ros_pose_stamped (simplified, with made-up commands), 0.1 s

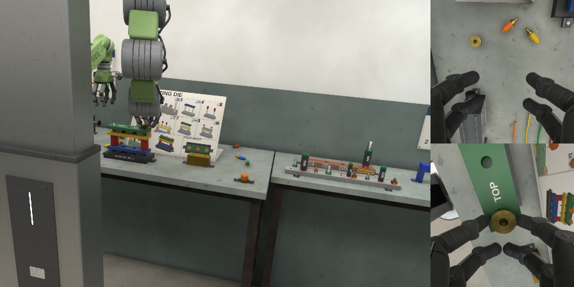R 374 -87 154, 0 0 -100, 96 -26 0, 31, tips 19 -23 147, 18 25 147, -18 8 142, -18 -9 142. L 546 201 186, 0 0 -100, -100 1 0, 56, tips 18 36 146, 18 -36 146, -18 -36 146, -18 35 146. Base. Camera -844 -605 499, 94 18 -30, 22 -97 7
right_pose: {position: {x: 0.3738, y: -0.0872, z: 0.1541}, orientation: {x: 0.795, y: 0.607, z: 0.001, w: 0.001}}
right_gripper: {position: 0.0313}
right_thumb: {thumb_x: 0.0189, thumb_y: -0.0227, thumb_z: 0.1467}
right_index: {index_x: 0.0184, index_y: 0.0246, index_z: 0.1473}
right_middle: {middle_x: -0.0184, middle_y: 0.0082, middle_z: 0.1417}
right_ring: {ring_x: -0.0184, ring_y: -0.0090, ring_z: 0.1422}
left_pose: {position: {x: 0.5456, y: 0.2014, z: 0.1862}, orientation: {x: 0.703, y: -0.711, z: 0.000, w: 0.000}}
left_gripper: {position: 0.0557}
left_thumb: {thumb_x: 0.0183, thumb_y: 0.0360, thumb_z: 0.1462}
left_index: {index_x: 0.0184, index_y: -0.0357, index_z: 0.1462}
left_middle: {middle_x: -0.0184, middle_y: -0.0357, middle_z: 0.1462}
left_ring: {ring_x: -0.0184, ring_y: 0.0355, ring_z: 0.1460}
base: {forward: 0.0000, left: 0.0000, turn_left: 0.000}

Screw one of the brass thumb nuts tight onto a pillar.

right_pose: {position: {x: 0.3833, y: -0.0873, z: 0.1542}, orientation: {x: 0.622, y: 0.783, z: 0.001, w: 0.000}}
right_gripper: {position: 0.0373}
right_thumb: {thumb_x: 0.0189, thumb_y: -0.0258, thumb_z: 0.1462}
right_index: {index_x: 0.0184, index_y: 0.0279, index_z: 0.1463}
right_middle: {middle_x: -0.0184, middle_y: 0.0220, middle_z: 0.1453}
right_ring: {ring_x: -0.0184, ring_y: -0.0223, ring_z: 0.1452}
left_pose: {position: {x: 0.5458, y: 0.2016, z: 0.1860}, orientation: {x: 0.703, y: -0.711, z: 0.000, w: 0.001}}
left_gripper: {position: 0.0563}
left_thumb: {thumb_x: 0.0183, thumb_y: 0.0355, thumb_z: 0.1463}
left_index: {index_x: 0.0184, index_y: -0.0360, index_z: 0.1462}
left_middle: {middle_x: -0.0184, middle_y: -0.0358, middle_z: 0.1463}
left_ring: {ring_x: -0.0184, ring_y: 0.0358, ring_z: 0.1460}
base: {forward: 0.0001, left: 0.0000, turn_left: 0.000}
